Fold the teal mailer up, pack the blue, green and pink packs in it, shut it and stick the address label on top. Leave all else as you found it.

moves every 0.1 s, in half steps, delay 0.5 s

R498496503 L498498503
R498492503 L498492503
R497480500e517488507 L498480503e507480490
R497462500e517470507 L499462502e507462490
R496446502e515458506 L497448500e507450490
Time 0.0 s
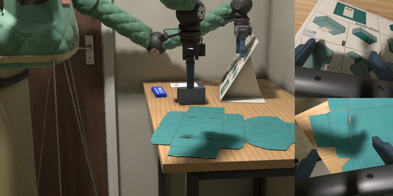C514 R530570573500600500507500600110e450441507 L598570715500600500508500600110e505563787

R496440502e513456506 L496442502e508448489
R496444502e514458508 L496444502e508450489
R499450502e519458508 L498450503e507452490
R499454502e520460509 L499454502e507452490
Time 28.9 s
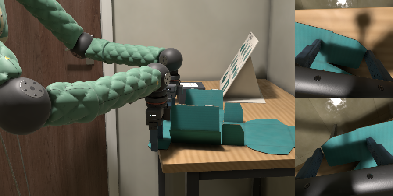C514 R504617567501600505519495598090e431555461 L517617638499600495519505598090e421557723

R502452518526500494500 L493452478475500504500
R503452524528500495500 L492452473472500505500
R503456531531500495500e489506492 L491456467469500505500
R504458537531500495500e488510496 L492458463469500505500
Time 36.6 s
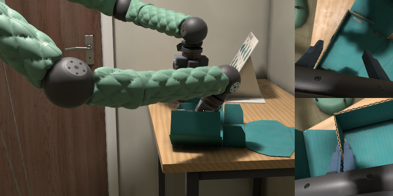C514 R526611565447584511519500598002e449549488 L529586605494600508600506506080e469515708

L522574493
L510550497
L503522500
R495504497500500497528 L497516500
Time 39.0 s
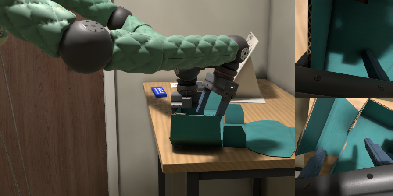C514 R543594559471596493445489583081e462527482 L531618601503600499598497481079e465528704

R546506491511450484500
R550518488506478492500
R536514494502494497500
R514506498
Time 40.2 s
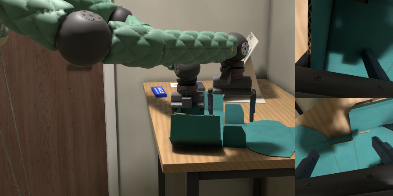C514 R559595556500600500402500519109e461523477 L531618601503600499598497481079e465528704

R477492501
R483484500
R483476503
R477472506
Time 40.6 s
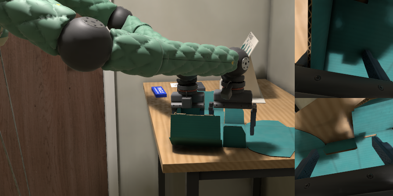C514 R559608557500600499402500519109e461527480 L531618601503600499598497481079e465528704

R467468506
R457468506
R448474508
R440484512
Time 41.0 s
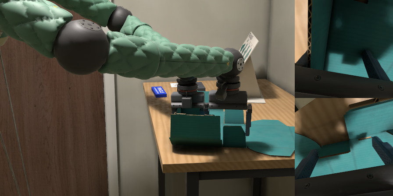C514 R556606557500600499402501519109e460527478 L531618601503600499598497481079e465528704

R439494511e489506485
R439500511503498507497
R443510509
R450518509501500508471
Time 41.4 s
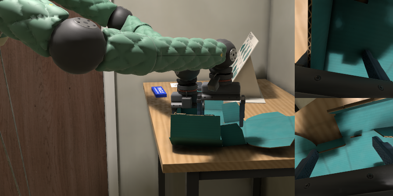C514 R551599558502600499402502519110e459526473 L531618601503600499598497481079e465528704

R467526506
R484528501501500506479
R494528498
R497524498
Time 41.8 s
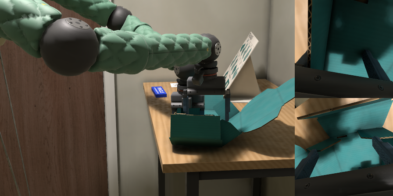C514 R540596560503600500402503518110e456526467 L531618601503600499598497481079e465528704

R499524504
R500524510
R500524510
R500524503
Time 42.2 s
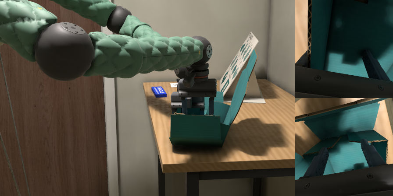C514 R535598562503600499402503519067e454528465 L531618601503600499598497481079e465528704

R500524497501498508500
hold
hold
R496522492503500507486
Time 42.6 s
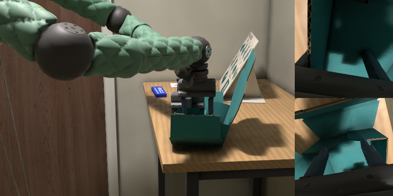C514 R535598564504600499402504519066e454528467 L531618601503600499598497481080e465528704

R495518489503500507476
R494518488
R494518488500500507468
R493514493
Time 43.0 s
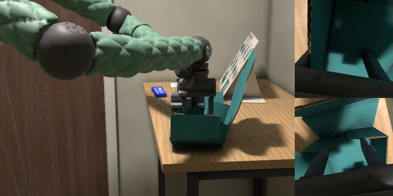C514 R535598564503600499402503519066e455528467 L531618601503600499598497481080e465528704

R493508495500500503496
R494510498
R494510501
R494512501
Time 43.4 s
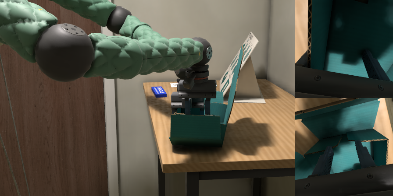C514 R535600562501600500402501519034e454529466 L531618601503600499598497481079e465528704

R495514504
R497514505
R497514505
hold
R496514502
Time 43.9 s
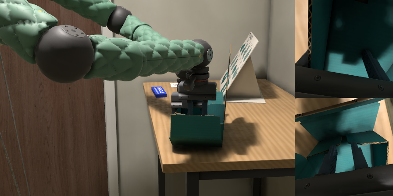C514 R534600562501600500402501519029e453529466 L531618601503600499598497481079e465528704

hold
hold
hold
L494476501
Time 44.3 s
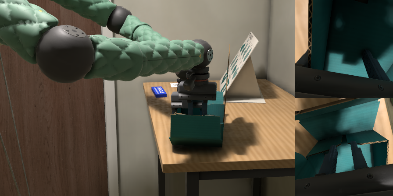C514 R535600563501600500402501519028e454529467 L531617601503600499598497481079e465528704

L493434500
L494386498
R494512498 L494364505498494503486e513446524
L511382537488470499500
L529410570477440498468
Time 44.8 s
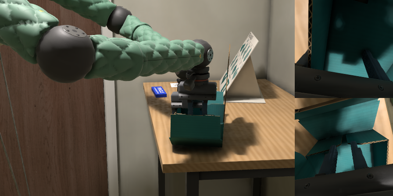C514 R535601563500600500402501519028e454530467 L531617601503600499598497481079e465528704

L545448600466416496500
L554472611462406495483
L560484620459400496500e422500580
L563484620459400496482e426498570
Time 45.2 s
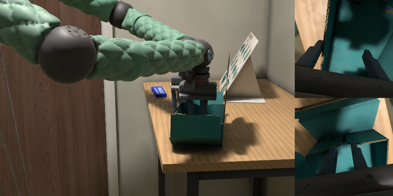C514 R535600563500600500402500519028e454529467 L531596602500600498599499484070e465518712

L563482620460398494500e429496563
L561488616460402494496e434502552
L555508607455410498500e442512537
L543540589449426503517e452530520
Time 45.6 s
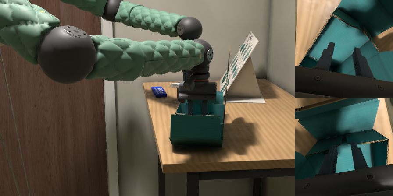C514 R535600563500600500402500519028e454529466 L539587619508598481594499533031e454517726

L526582553445454508500e468552497
L508610513444482510530
L492598455439498511500
L482572421433500512500
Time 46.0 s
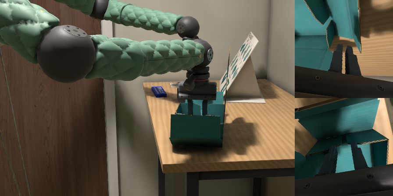C514 R535600563500600500402500519028e454529466 L554584646534588466543518588007e435515743

L480536413443500509500
L483514427458500507504
L486498444475500504500
L490492459
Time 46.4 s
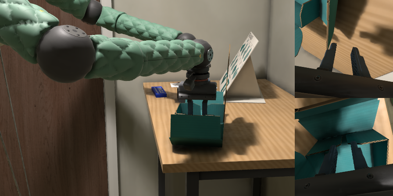C514 R535600563500600500402500519028e454530466 L558598656540576449516549586037e429523743

L492482473503500500500
R494514501502500501496 L494476477510502497505
L495472482515502496500
L495474482521502495500
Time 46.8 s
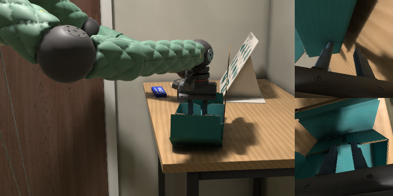C514 R535600563500600500402500519028e454530466 L556608641536553423511579560041e425542734

L494470474522500496500e539454508
L491468464522500496500e542454503
L489470453525502496500e543462494
L488476448528502495504
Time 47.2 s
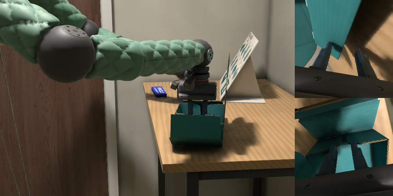C514 R535600563501600500402501519028e454530466 L554606636536551422511581558046e425542733

L488492448528500495500
L487508449527500497500
L489518456527500497497
L491522467528500495487
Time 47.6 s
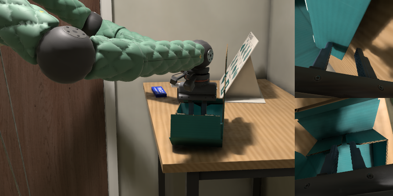C514 R535601563500600500402500519024e453530466 L553600630538562431513570570046e432531737

L494520481533500494500
L497520493539500493490
L499520502540500492492
L499520502540500492492
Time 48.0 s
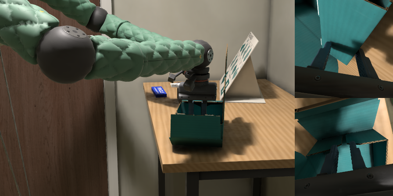C514 R535601563500600500402500519024e454530466 L552599621540571442516557581050e437529734

L499520504536500494494e531508466
L498520506533500494484
L499520509529500496500
L497522508524500497500
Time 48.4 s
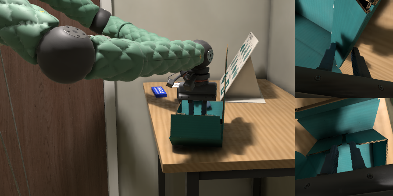C514 R535601563500600500402500519024e454530466 L551603618543581460517536591029e442531729

L498526506
L499528509506500502500
L499524509
L500514507502500501485
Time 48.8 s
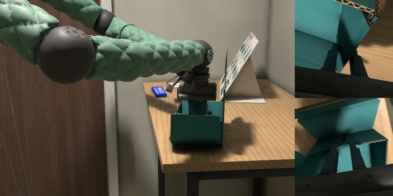C514 R535601563500600500402500519024e454530466 L551607618548586481519511598022e447532724

hold
L499506504
hold
hold
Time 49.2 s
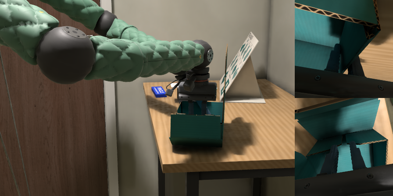C514 R535601563500600500402500519024e454530467 L551611619549587490519501598015e448533721

hold
hold
hold
hold
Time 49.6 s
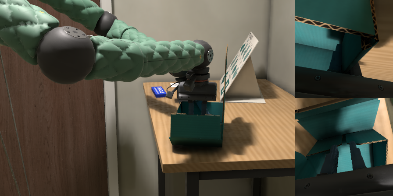C514 R535601563500600500402500519024e454530466 L551612619549587490519500598009e448534721

hold
hold
hold
R492474497
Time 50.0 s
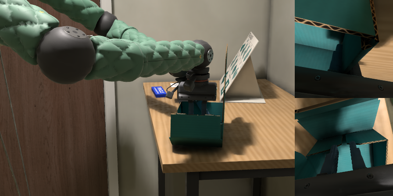C514 R535601563500600500402500519024e454530467 L551612619549587491519500598008e448534721

R490438493503508500496e506478487
R493418475513536492500
R494428452524568487494
R497446432531588483500
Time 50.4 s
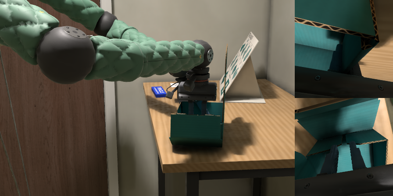C514 R535601563500600500402500519024e454530467 L551612619549587491519500598008e448534721

R497460427535596481495
R500466424537600479500
R501468425537600479500
R504468425534598480500e421542452
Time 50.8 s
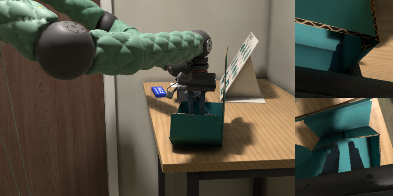C514 R534591562502600503404501528020e453527461 L552612620549587490519500598008e448534721

R504474422535596481500e422544462
R501504425539586483500e416556473
R497544434540570484511e413568485
R498586454537540489500
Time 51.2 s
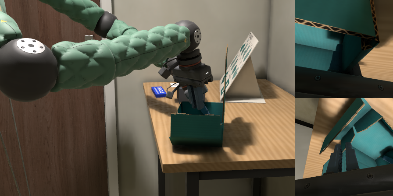C514 R534582548523596518441499581009e436534444 L552612620549586491519500598008e448534721

R497612476535516492526
R503608517540502492500
R508588552546500491506
R511548571547500489500e483550545
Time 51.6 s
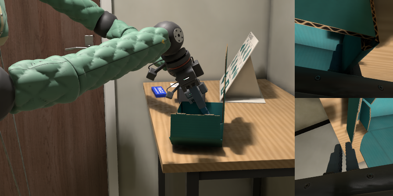C514 R534580531549585518507475597009e414547433 L551612620549586491519500598008e448534721

R510514576543500491500e499536543
R511490571532500493500e510528541
R510484566521500495500e519522543
R507478556503500500500
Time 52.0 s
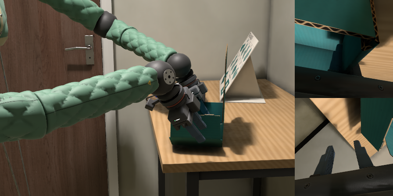C514 R534598528556577531517453587041e403556434 L551612620550586491519500598008e448534721

R506474551488498504500
R505476552477498506500
R508480552471498504504
R506494551471500504500
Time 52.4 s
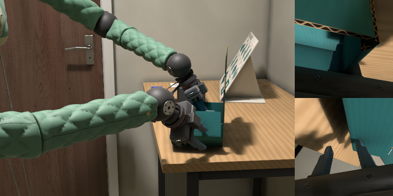C514 R537604542561561551513429569046e400565442 L552612620550586491519500598008e448533721

R506506548472500505500
R504518539474500506500
R504522529471500507488
R501524513465500508500
